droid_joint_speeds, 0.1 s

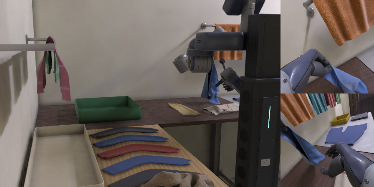R joints 58 -25 -100 125 -80 -79 111, 420 -102 151, 83 17 -53, 21 -98 1, 45, tips 15 17 124, 21 77 125, 4 77 125, -12 78 122, -27 79 109. L joints -10 86 -54 73 22 -96 59, 586 -108 306, 31 -9 -95, -95 0 -31, 0, tips 15 -38 126, 21 -52 126, 4 -50 126, -12 -47 122, -28 -49 110. Torso joints 473. Base. Camera -1286 880 468, 95 -26 -19, -26 -96 0

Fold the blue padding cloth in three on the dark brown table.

[0.00, 0.00, 0.00, 0.00, 0.00, 0.00, 0.00, 0.53, 0.000, 0.000, 0.000, 0.000, 0.000, 0.000, 0.000, 0.000, 0.000, 0.000, 0.000, 0.000, 0.000, 0.000, 0.000, 0.00, 0.00, 0.00, 0.00, 0.00, 0.00, 0.00, 1.00, 0.000, 0.000, 0.000, 0.000, 0.000, 0.000, 0.000, 0.000, 0.000, 0.000, 0.000, 0.000, 0.000, 0.000, 0.000, 0.000, 0.000, 0.000, 0.00]
